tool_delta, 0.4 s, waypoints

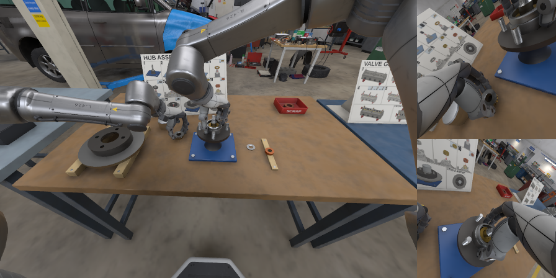R 18 303 408, 0 100 0, 73 0 69, 64, tips 12 10 134, 26 90 135, 7 91 135, -11 46 62. L -127 393 473, 0 100 0, -60 0 -80, 39, tips 13 -18 134, 26 -73 136, 7 -74 135, -11 -43 71. Base. Camera 413, 0 67 74, 100 0 0

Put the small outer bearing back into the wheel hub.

R501500500500500500506t499497499i499505499m500504499r500497508 L501501499500500500483t501486498i499507498m500505498r500500497 B500500500
